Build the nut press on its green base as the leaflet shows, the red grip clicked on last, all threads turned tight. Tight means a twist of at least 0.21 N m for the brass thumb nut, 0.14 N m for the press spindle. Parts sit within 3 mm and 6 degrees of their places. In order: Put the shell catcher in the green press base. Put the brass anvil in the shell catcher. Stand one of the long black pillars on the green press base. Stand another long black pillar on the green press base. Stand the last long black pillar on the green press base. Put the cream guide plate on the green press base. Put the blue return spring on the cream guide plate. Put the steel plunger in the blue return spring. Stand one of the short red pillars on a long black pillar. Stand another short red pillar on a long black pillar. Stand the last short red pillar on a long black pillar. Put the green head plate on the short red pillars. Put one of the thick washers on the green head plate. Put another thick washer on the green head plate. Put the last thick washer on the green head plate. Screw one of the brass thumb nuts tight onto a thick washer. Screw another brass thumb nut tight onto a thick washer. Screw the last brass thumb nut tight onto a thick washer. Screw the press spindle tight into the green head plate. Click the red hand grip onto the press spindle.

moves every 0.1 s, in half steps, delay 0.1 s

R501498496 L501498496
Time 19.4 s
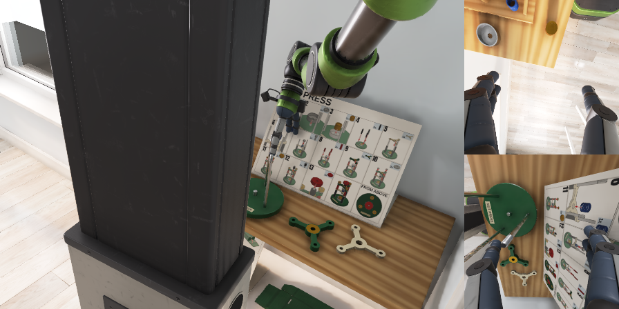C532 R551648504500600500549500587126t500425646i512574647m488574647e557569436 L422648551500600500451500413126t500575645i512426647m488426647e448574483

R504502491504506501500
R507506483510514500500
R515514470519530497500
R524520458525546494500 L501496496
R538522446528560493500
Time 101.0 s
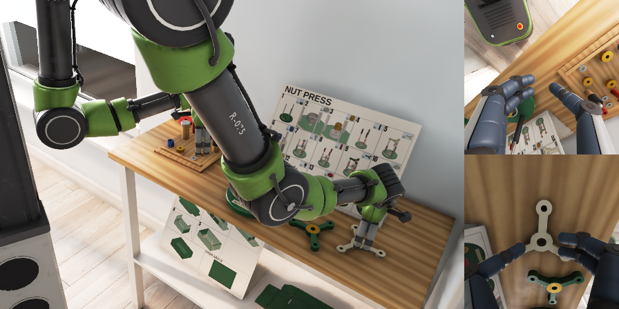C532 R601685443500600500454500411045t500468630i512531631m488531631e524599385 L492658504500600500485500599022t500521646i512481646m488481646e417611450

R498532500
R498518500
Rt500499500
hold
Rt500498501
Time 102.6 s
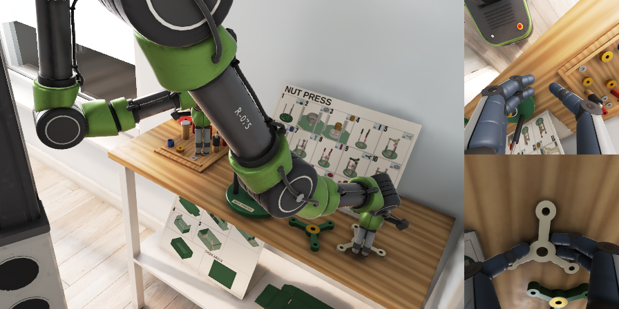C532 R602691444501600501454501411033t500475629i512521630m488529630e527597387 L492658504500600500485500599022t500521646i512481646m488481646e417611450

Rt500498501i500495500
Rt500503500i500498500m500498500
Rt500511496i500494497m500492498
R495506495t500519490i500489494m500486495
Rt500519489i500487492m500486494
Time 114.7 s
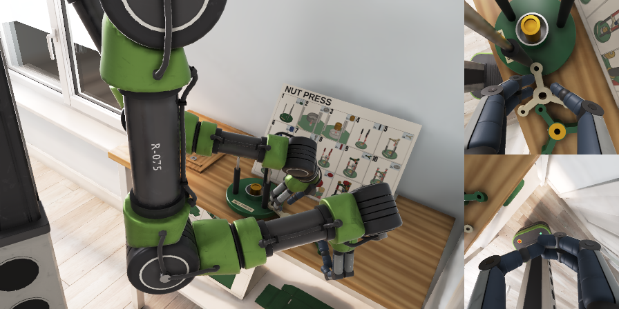C532 R562661396500600501524500403000t500496628i512503630m488505630e482611360 L551675467476593528588508548033t500526646i512477646m488476647e465604452

L516488480486480487500
L511490482488482488500
L507492485490486488500
L502494490494490491500
hold
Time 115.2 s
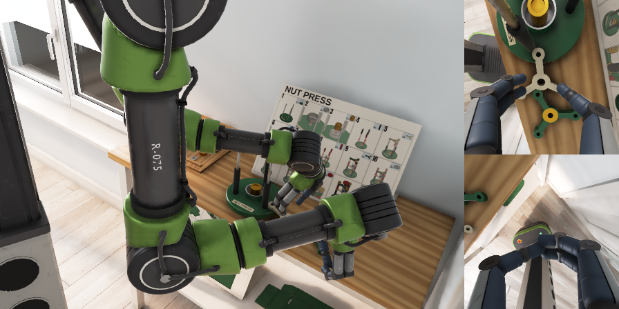C532 R562661396500600501524500403000t500496628i512503630m488505630e482611360 L554674463481597517582506557048t500533645i512468646m488468647e466604452

L498498498498498498500
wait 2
Ri500500499
hold
L496506501
L495520503
L493532507
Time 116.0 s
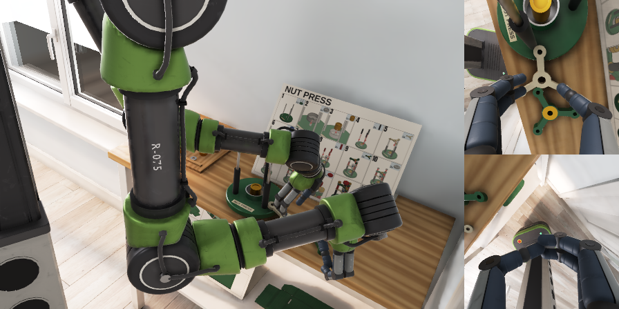C532 R562661396500600501524500403000t500496628i512503630m488505630e482611360 L555674462482597516581505559048t500533645i512468646m488468647e465604452

L490540508500500502500
L490540508
L491538506
L491534505
L491530505
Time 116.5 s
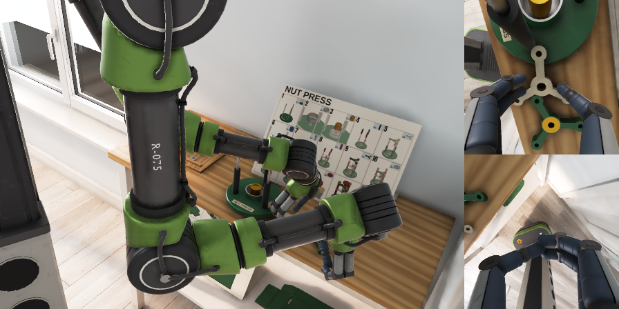C532 R562661396500600500524500403000t500496628i512503630m488505630e482611360 L553681464481597516581506559048t500533645i512468646m488468647e466603452

L493520503
L495510503
hold
hold
hold
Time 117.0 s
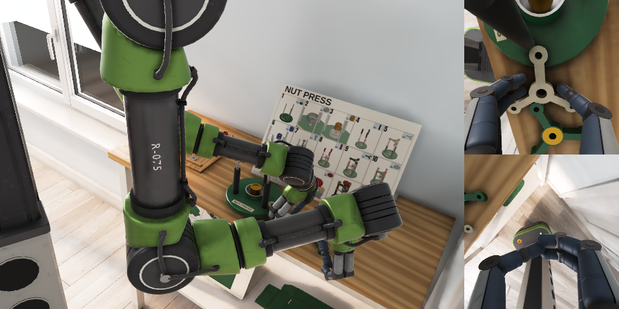C532 R562661396500600501524500403000t500496628i512503630m488505630e482611360 L553686464481597516581506559048t500533645i512468646m488468647e467603452

Lt500495500i500504500m500505500
hold
Li500504500m500505500
Lt500495500i500504500m500505500
Lt500495500i500504500m500505500
Li500504500m500505500
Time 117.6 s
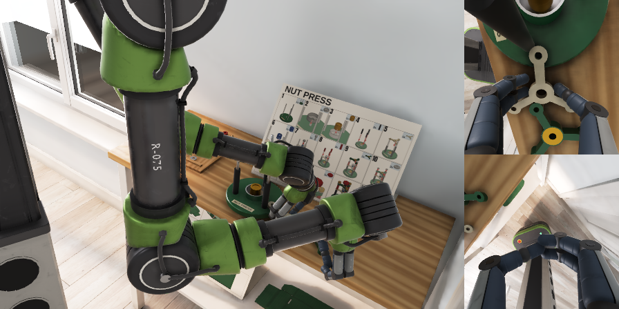C532 R562661396500600501524500403000t500496628i512503630m488505630e482611360 L553686464481597516581506559037t500527645i512473646m488474647e467603452

Lt500501500i500504500m500501500
Li500504501
Li500504501
Li500505500
Li500506500
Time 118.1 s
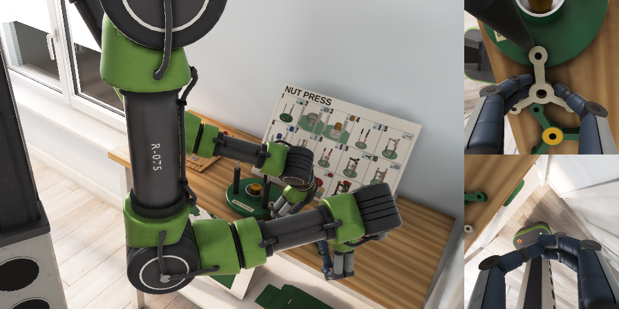C532 R562661396500600501524500403000t500496628i512503630m488505630e482611360 L553685464481597516581506559034t500528645i512478647m488475647e467603452

Li500506500
Li500505500
Li500506500
Lt500498499i500502499m500502499
Lt500491497i500506497m500507498
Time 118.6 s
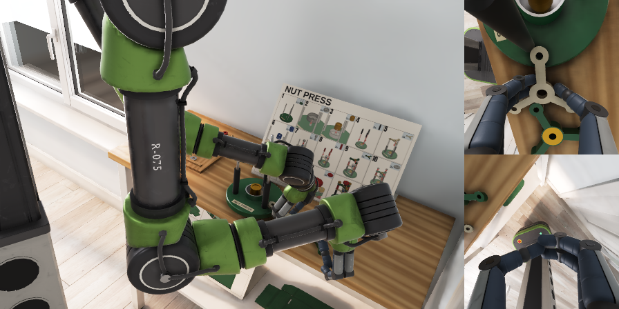C532 R562661396500600501524500403000t500496628i512503630m488505630e482611360 L553685464481597516581506559031t500528645i512485647m488475647e467603452

Lt500484495i500510495m500512496
Lt500483495i500512495m500513496
L498494500t500489497i500508497m500509498
L498480500
L498466500i500503499m500510497
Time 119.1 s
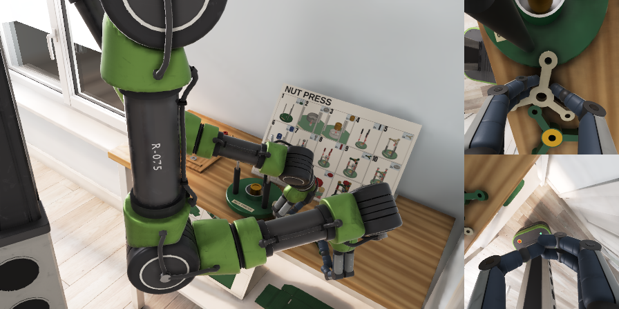C532 R562661396500600500524500403000t500496628i512503630m488505630e482611360 L552685464481597516581506559021t500522644i512490645m488477646e467603452

L498456500t500494499
L498454500t500493499i500503500m500512497
L498468500t500493498i500506498
L498482500t500491497i500508497
Lt500489496i500510496m500507498
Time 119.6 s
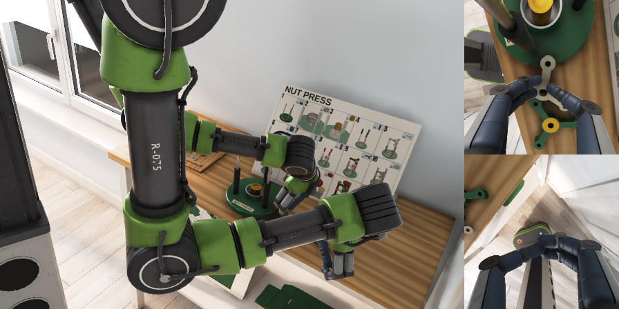C532 R562661396500600501524500403000t500496628i512503630m488505630e482611360 L553678464481597516581506559007t500515642i512494644m488488644e464604452

Li500507498m500506499
Lt500506505i500496505m500498504
Lt500506506i500496505m500497504
Li500497504m500499503
Lt500498502i500500501m500503501
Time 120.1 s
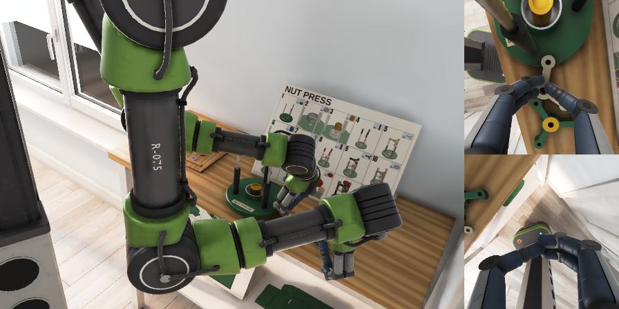C532 R562661396500600500524500403000t500496628i512503630m488505630e482611360 L553678464481597516581506559004t500514645i512495646m488489646e464604452

L498498500t500501500i500491500m500496500
L500488498504502501500t500510500i500482500m500487500
L503478494508506499500t500513500i500481500m500484500
L503470492510508500500i500486500
L501472492511508498500
